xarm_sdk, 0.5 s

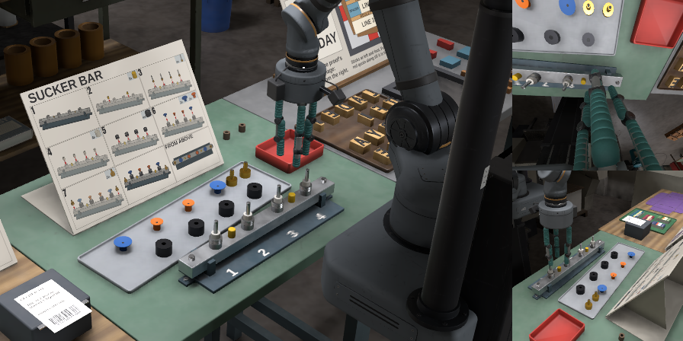R 470 -149 137, -1 0 -100, 75 -66 -1, 46. Camera -469 1065 1046, 55 -64 -53, -74 -67 5
arm.set_servo_cartesian([469.8, -149.3, 137.2, -179.7, 0.2, 48.9])
arm.set_gripper_position(303)

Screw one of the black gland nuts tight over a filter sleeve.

arm.set_servo_cartesian([531.5, -128.3, 115.9, -180.0, 0.0, 69.4])
arm.set_gripper_position(301)
